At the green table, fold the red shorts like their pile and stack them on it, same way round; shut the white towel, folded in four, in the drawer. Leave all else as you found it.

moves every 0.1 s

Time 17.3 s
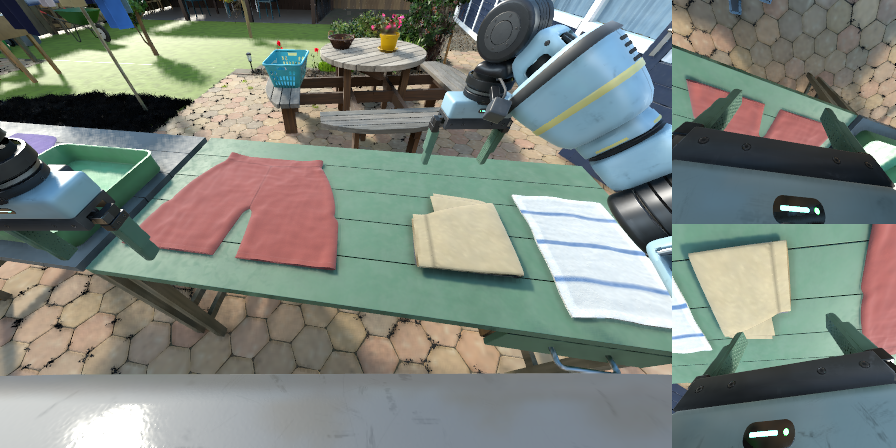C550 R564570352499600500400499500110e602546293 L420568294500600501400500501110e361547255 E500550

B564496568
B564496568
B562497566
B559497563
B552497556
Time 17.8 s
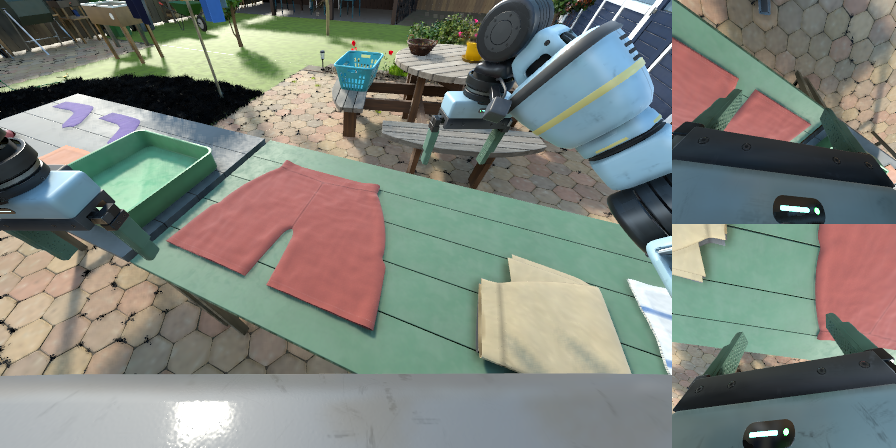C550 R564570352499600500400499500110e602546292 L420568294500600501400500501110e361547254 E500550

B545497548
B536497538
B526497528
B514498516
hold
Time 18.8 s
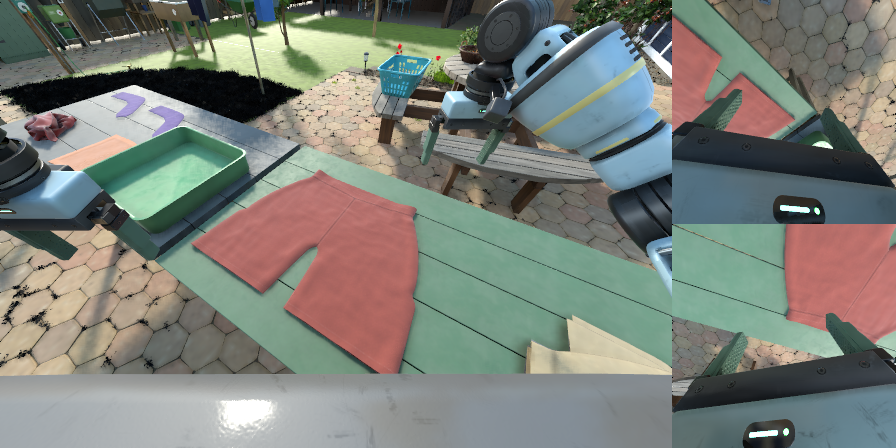C550 R564570352499600500400499500110e602546292 L420568294500600501400500501110e362547255 E500550

hold
hold
E488505
E468513
E452520
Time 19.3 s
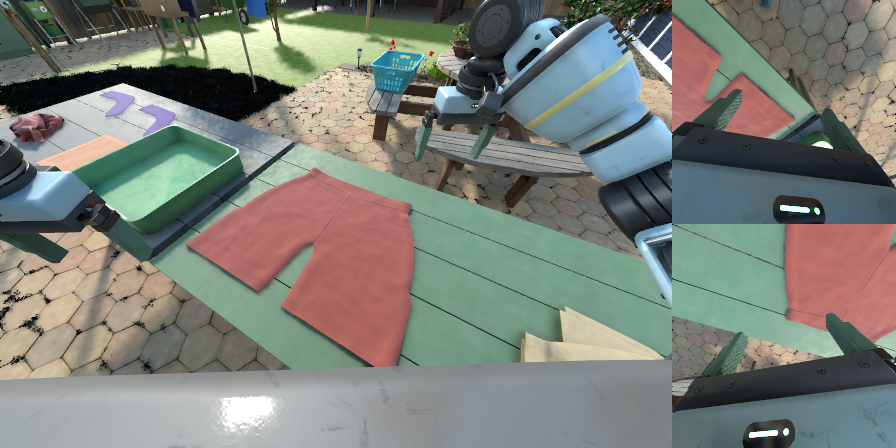C551 R558570355499600500400499495110e599546297 L417568290500600501400500496110e361547249 E497551

E454519
hold
hold
hold
hold
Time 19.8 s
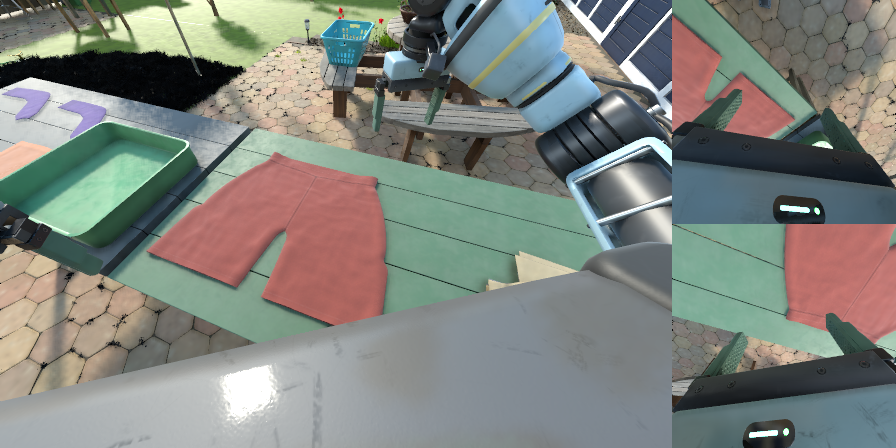C555 R537568364499600500402499479110e587545313 L408567277500600501402500480110e360545227 E488555

hold
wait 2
R500501502501497501497 L512504505500498500497e502497510
R499503503502494501494e505497499 L525508511500495500494e505494521
R499505505503492501500e507493498 L532510514501494500500e508492527
R499504505503492502496e508492498 L534511514501493500496e510491529
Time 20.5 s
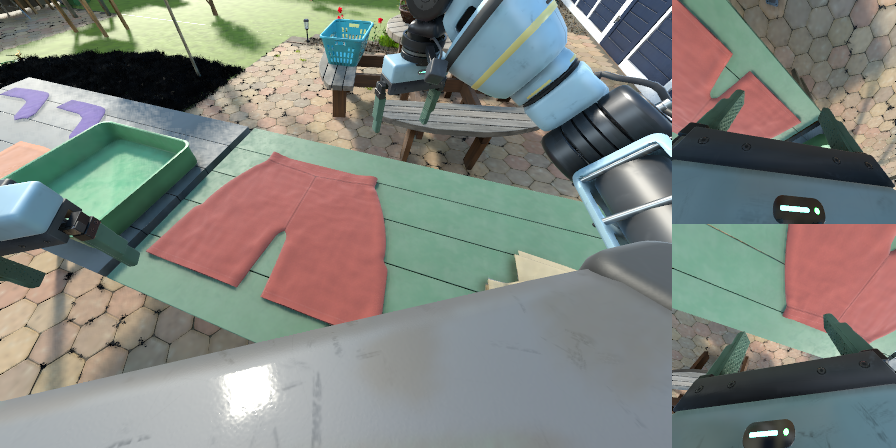C555 R536570365498600503405499470100e589543313 L419570282499600501404500473100e362543235 E488555

R499506505503491502500e508494498 L535512513501492500500e512489531
R498508505503490502495e508495498 L538513514501492500495e516493535
R498508506504490502500 L541514514501492500500e520495538
R498510506504490503496 L543516513500491500496e523494539
R497513506504489503500 L545516512501491500500e526497539
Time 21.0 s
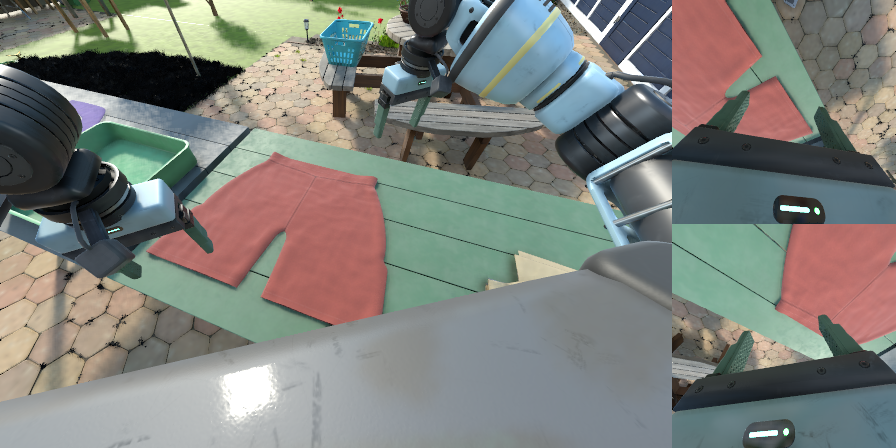C555 R535574368492599509412497453091e593542312 L441578289498600502410499457091e372539255 E488555

R497514506504488502495 L546517510501491500495
R497513507505488502500 L547518508501490500500
R497517507504488502494 L547520506501490500494
R496517506504487503500 L548519503501490500500
R496517506505487503495 L547519499501489500495
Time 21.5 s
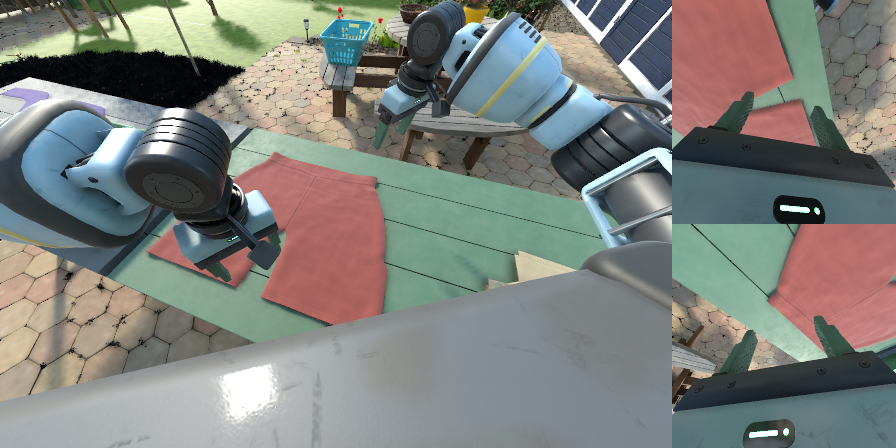C555 R534583372485598515426498433075e595547311 L468589292497600503419499441075e391543275 E488555

R496517506505488503500 L545520495502489500500
R496518506504488503494 L544520493502490500494
R496520506503488504500 L544520491501489501500e544509520
R496522506503489505494 L543521490501489502494e546508517
R496523506503489505500 L541520490502489502500
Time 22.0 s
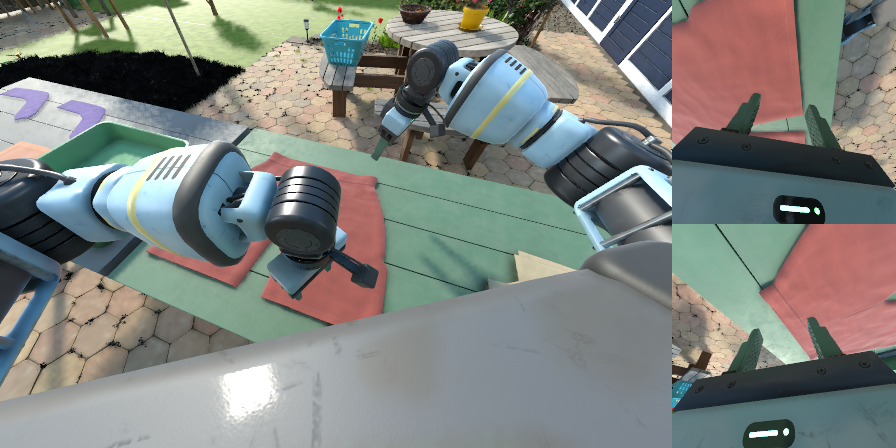C555 R531594376474595517443499418063e596554309 L492600287493600505433499426063e416549287 E488555

R495523505503490504495 L539519490502489501495
R494525504502490504500 L538519490502490501500
R495524504502490504496 L536519491501491501496
R496523504502491503500 L534518491501491501500
R496523504502492503496 L532516491501492501496
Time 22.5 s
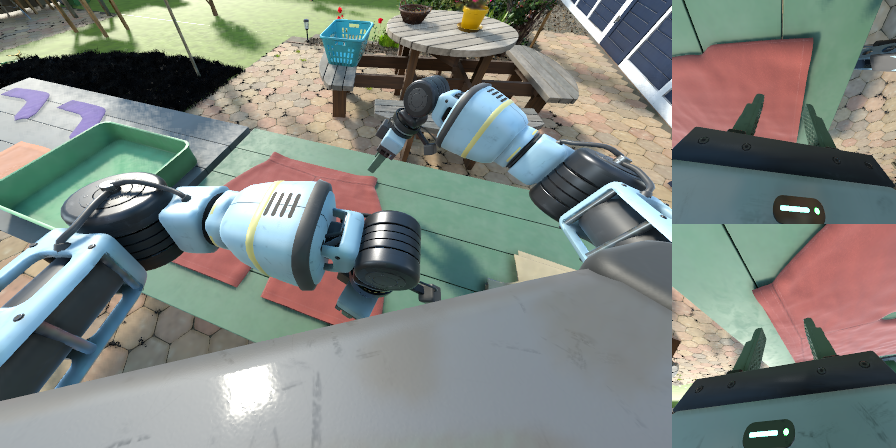C555 R529608378464592515459499409050e595561308 L512611282489599506449500414050e439556290 E488555

R496521503502493503500 L528514492501493501500
R497518503502494503500 L524513493501494501500
R499510502 L514508496501496501500
R500503500500499500500
L500500500
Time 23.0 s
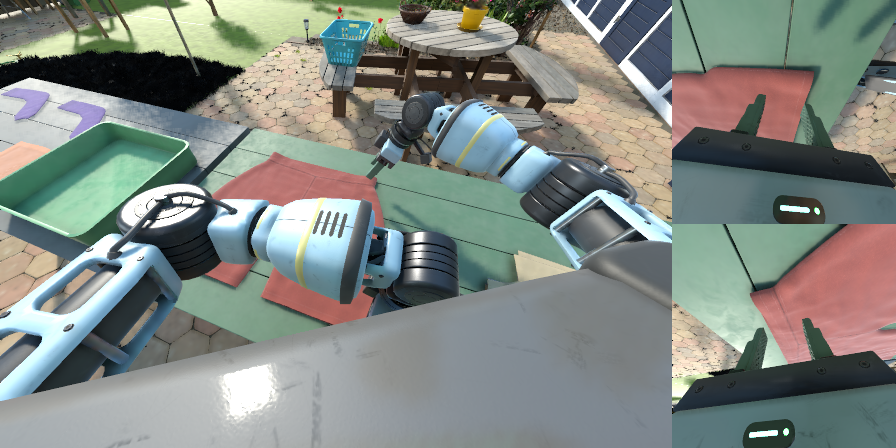C555 R528614379460591514466500406050e594565307 L520615280487599506455500411050e451559289 E488555

R499500500
R500502500 L500501500
R501508500 L501508499e500500500
R501515499 L502515499
R501519499 L503517500
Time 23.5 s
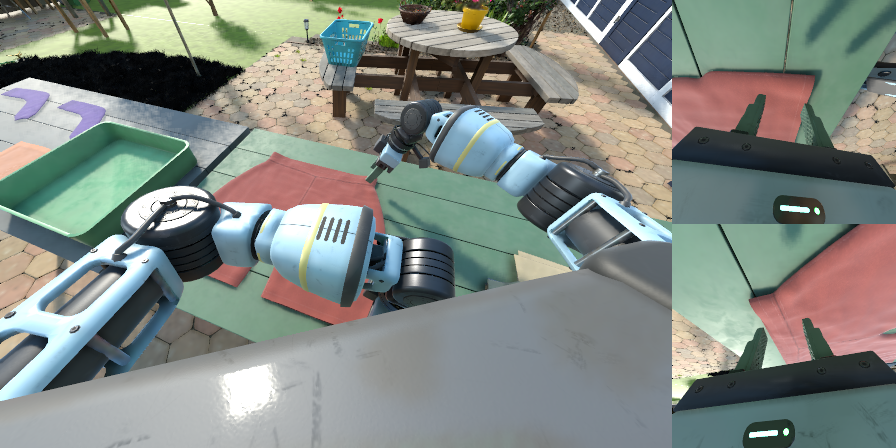C555 R528618379460591514466500406050e593567307 L521620279487599506455500411050e452560289 E488555

R502519499e501505499 L502518500500501499500
R502519499 L502518499
R502517500 L502517499
R500511500 L502510500
hold
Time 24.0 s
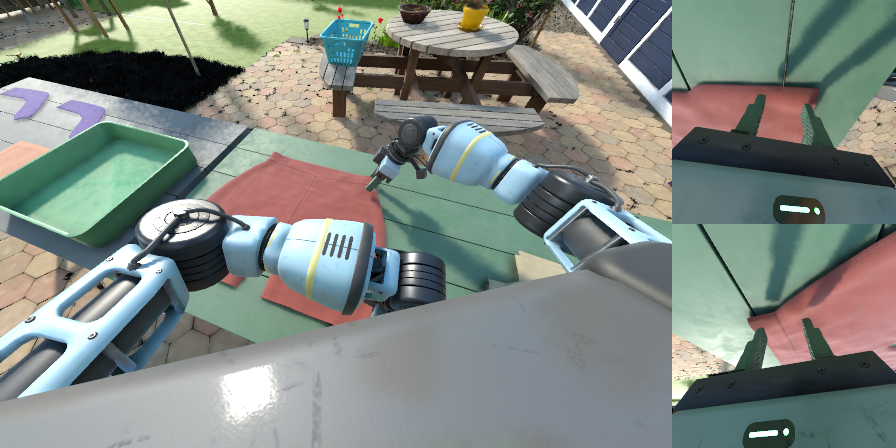C555 R528626378460591514466500406050e593570306 L522627279488599506454500411050e453565287 E488555

L500500500
hold
R501500499500499500500
R501501500 L500501500
R500503500 L500502500
R499504500 L500503500
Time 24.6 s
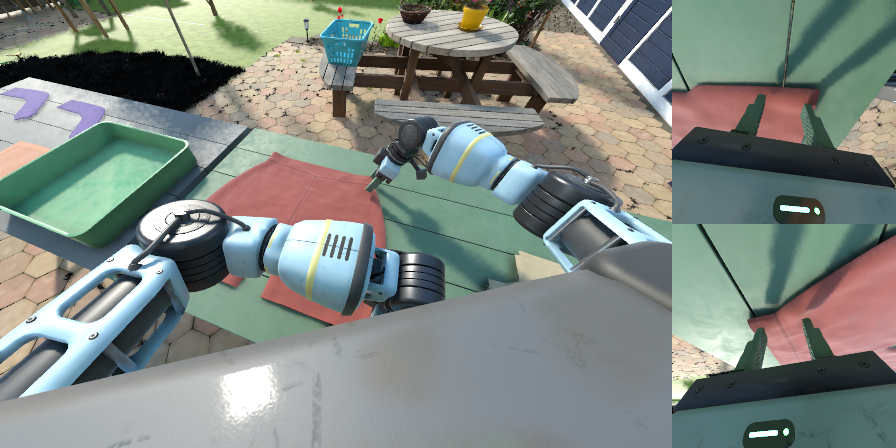C555 R529627378460591514467500406050e593570306 L522628279488599506454500411050e453565287 E488555

R500503500 L500503500
R500503500 L500503500
R500503500 L500503500
R500503500 L500503500
R500503500 L500502500
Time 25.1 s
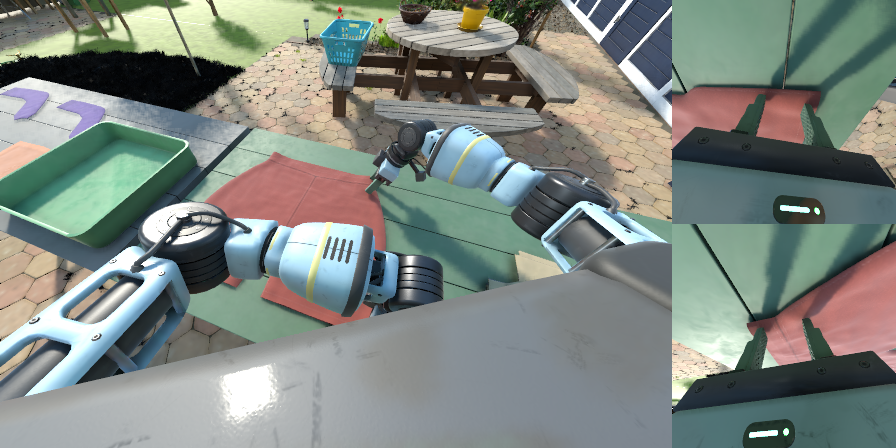C555 R529629378460591514467500406050e592571306 L522629279488599506454500411050e453566287 E488555

R500503500 L500502500
R500503500 L500503500
R500503500 L500503500
R500503500 L500503500
R500502500
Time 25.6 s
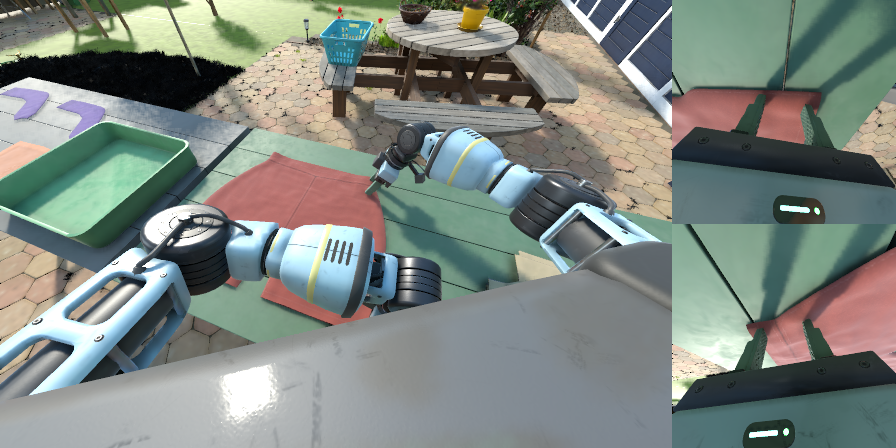C555 R529631378460591514467500406050e592572306 L522631279488599506454500411050e453566287 E488555

hold
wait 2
R500502500 L500501500
R500503500 L500502500
R500503500 L500503500
R500504500 L500503500
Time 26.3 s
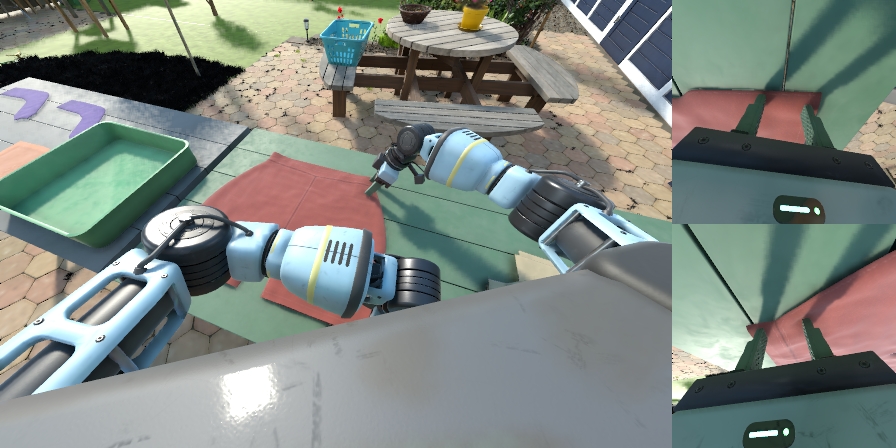C555 R529631378460591514467500406050e592572306 L522632279488599506454500411050e453567286 E488555

L500503500
L500503500
R500504500 L500503500
L500503500
hold
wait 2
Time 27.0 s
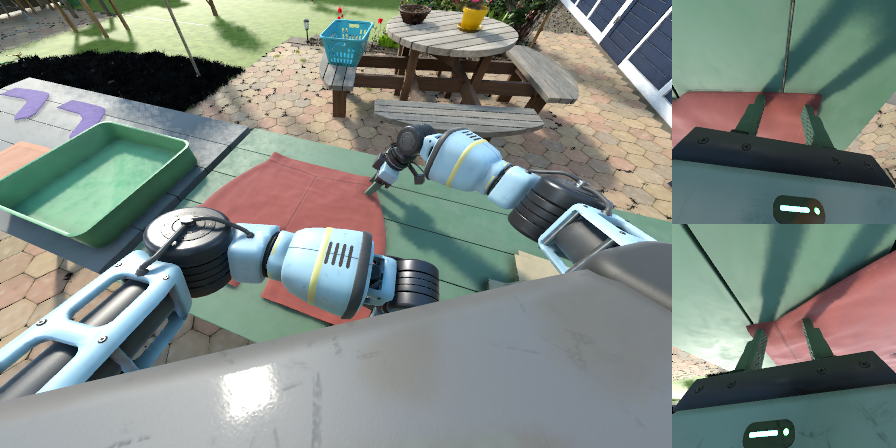C555 R529631379460591514467500406050e591572306 L522633279488599506454500411050e453568286 E488555

hold
hold
R500504500500500500497 L500502501500500500497
R500504499
R500504498500500500495 L501503502500500500495
R499504498
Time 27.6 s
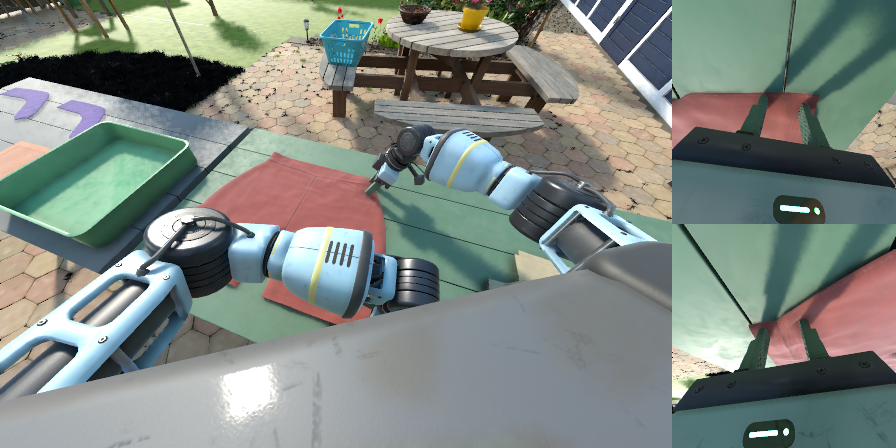C555 R529631378460590515467500406043e592572306 L522633279488599506454500411043e453568286 E488555

R500504498499500499496 L501502503501500500496
R500504498 L501502503
R500504498500500500496 L501503503500500500496
R499504497 L501503503
R500504497499500500496 L501502503500499500496
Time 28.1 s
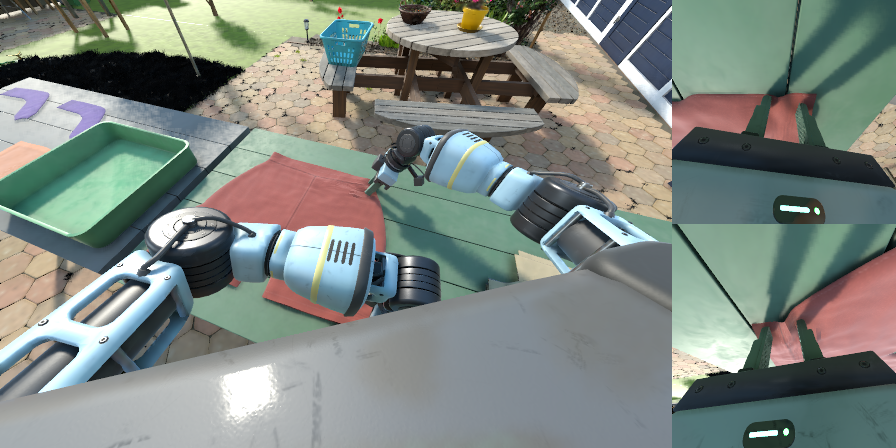C555 R528631377460590515467500406032e592572305 L523633280488599506454500411032e453568286 E488555

R500504497 L501502503
R500505497500500499496 L501503503501500500495
R500504497
R500504497499500500495 L500503502500500500496
R500505497 L501503503
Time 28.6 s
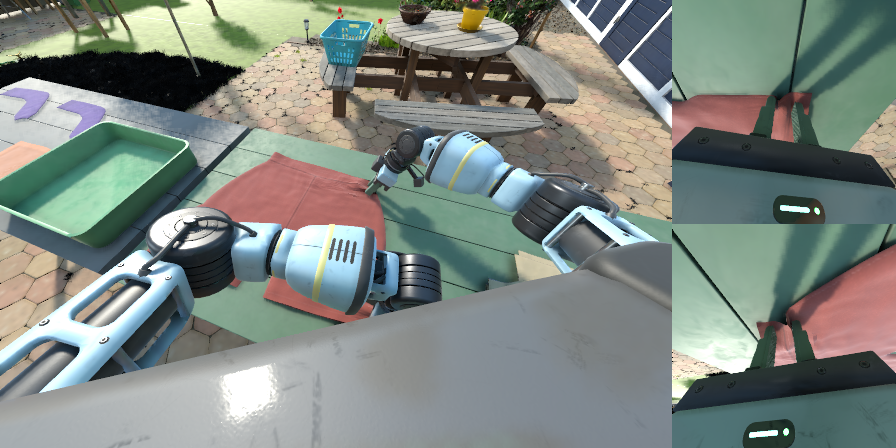C555 R528631376460590515467500406024e593573305 L523633281488599506454500411024e454567286 E488555

R500505498499500500496 L501503503500500500496
R500504497 L501502503
R500504497500500499496 L501503503501500500495
L501503503
R500505498499500500495 L500503503500500500495
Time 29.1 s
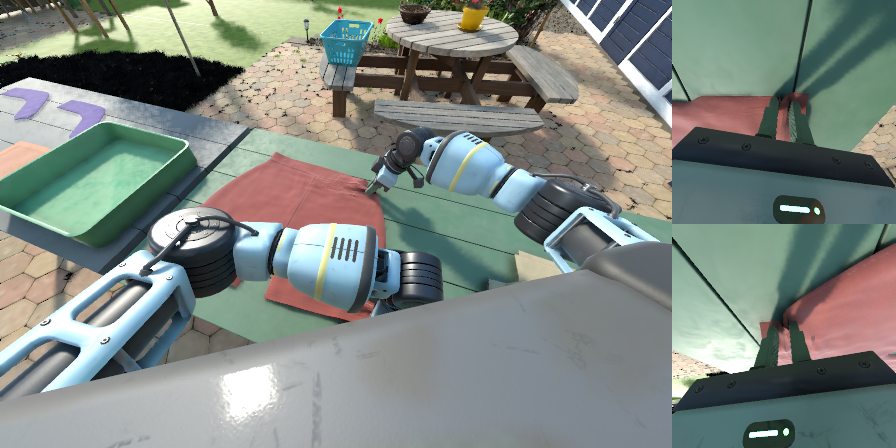C555 R527631375460590515466501406013e594573305 L524633282488599506454500411012e454567286 E488555

R499505497 L500503503
R499504497499500500497 L500503503500499500497
R499504497 L501503503
R500505497500500499497 L501503503501500500496
R500505497 L500503503
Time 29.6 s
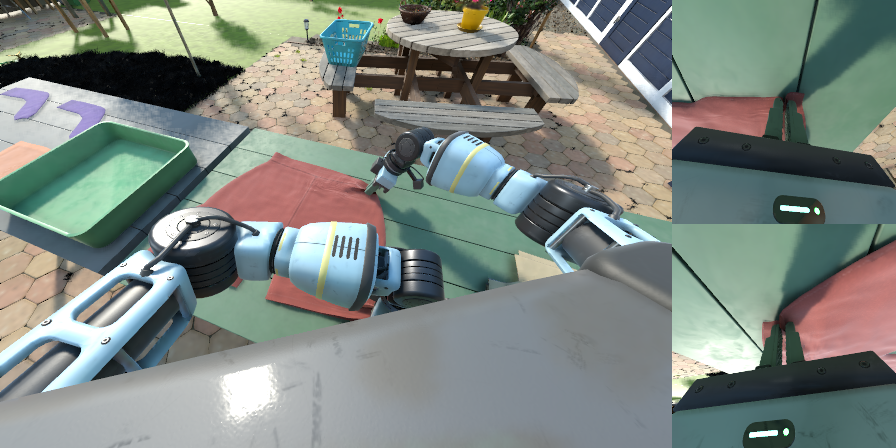C555 R527631374460590515466501406007e595573304 L524633283488599506454500411006e455567286 E488555

R500504497 L500503503
hold
R500505498
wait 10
R500504499
hold
hold
R500505499
hold
hold
hold
hold
hold
R500504499
hold
R500504499499500500500
hold
R500505499
hold
hold
hold
hold
hold
R500504499
hold
hold
hold
hold
R500505499
hold
hold
hold
hold
hold
R500504499
hold
hold
hold
hold
R500505499
hold
hold
hold
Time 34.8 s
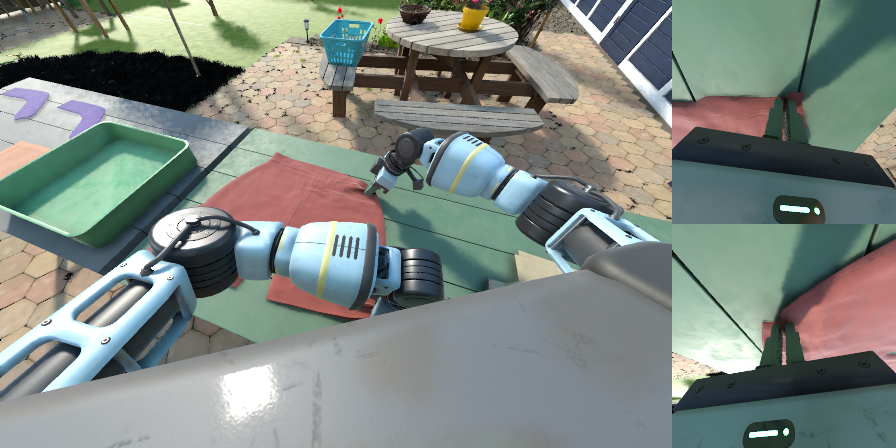C555 R527631374460590515466501406007e595573304 L525633284488599506454500411006e455567286 E488555

hold
hold
R500504499
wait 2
R500500499499500499500 L499495502500500499500
R499496499498500498500 L497488503499500498500
R497492500498500498500 L496483503499499498500
R497489501498500497500 L496480502499499498495
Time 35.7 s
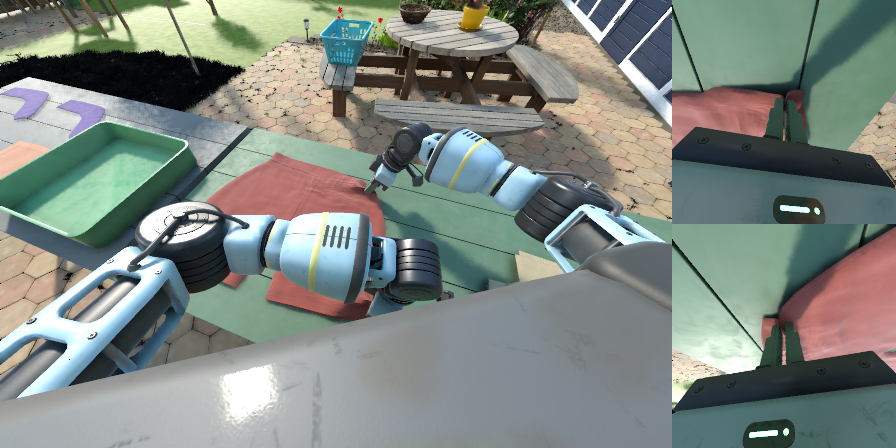C555 R526629374463592513466499406007e594572305 L523627284490599505455500411004e452566287 E488555

R497488501499500497500 L495478502499500497500
R496487502499500497500 L494477503499500497500
R496488502498500497500 L493475503499500497500e488487504
R496487502499500497500 L492474503499500497500e487486504
R495487502499500497500 L491474504499500497500e486489503
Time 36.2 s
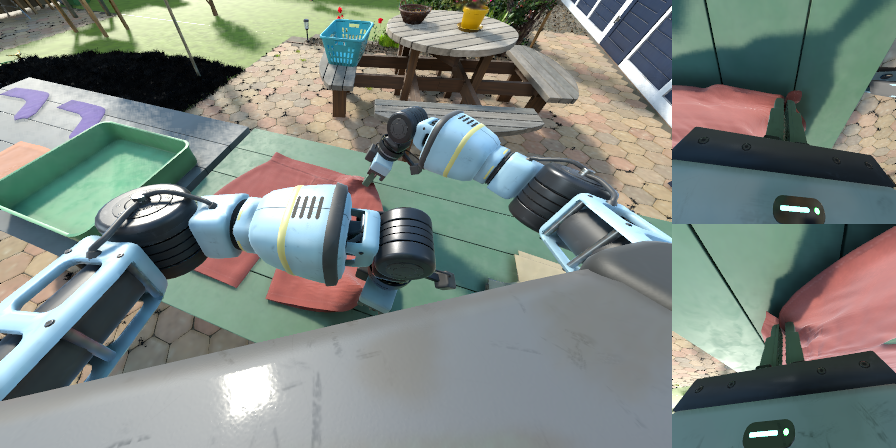C555 R524622375468594511466499406007e590568308 L520613286497600503455502411004e445560289 E488555

R495488501499500497500 L490474504499500497500e485489503
R495487502499500497500 L489474505499500497500
R494487502499500497500 L489475505498500497500
R494487502499500496500 L488476505498500497500
R495489502499500496500 L487477505499500497500
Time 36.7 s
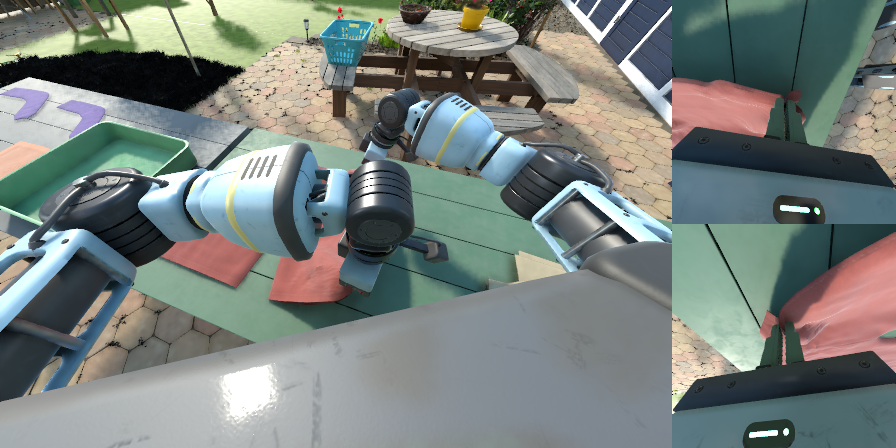C555 R521614376474596508466499406007e585563311 L513599289503600501455502411004e436554290 E488555

R494489502499500497500 L487478504499500497500
R495490502499500497500 L487479505499500498500
R495491503499500497500 L487482505499500498500
R495493502 L488484505499500498500
R495493502499500498500 L489485505499500498500
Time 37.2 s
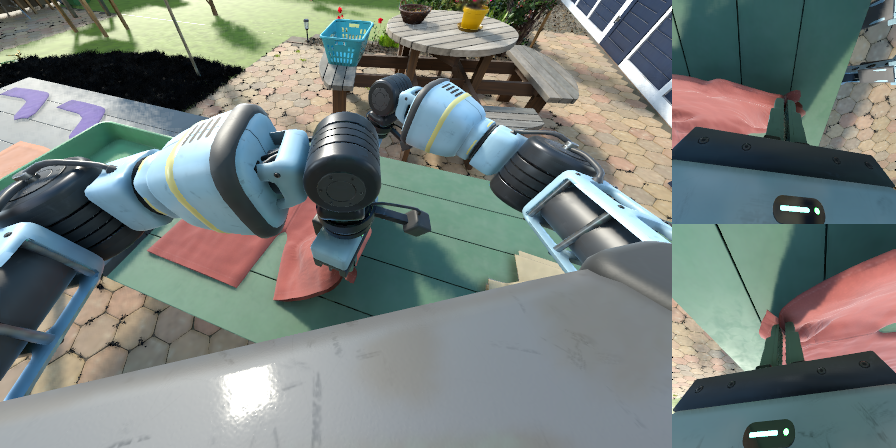C555 R518610377479597507466499406007e579560313 L506588292508600499455503411004e427550290 E488555

R496494501499500498500 L491487504499500498500
R498497501 L494493502
hold
hold
hold
